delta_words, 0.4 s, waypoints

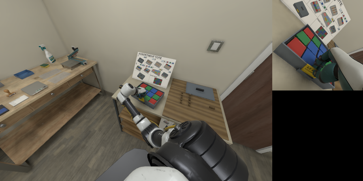R 50 587 528, 27 96 -1, 59 -16 79, 0, tips 15 39 124, 24 53 126, 6 53 125, -10 42 56, -22 42 51. Base. Head -40 43. Camera 661, 0 69 72, 100 -1 0

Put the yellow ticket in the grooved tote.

R left 3 down 1 away 1t501510497i499496498m499493496r500500500l501499501 B500500501
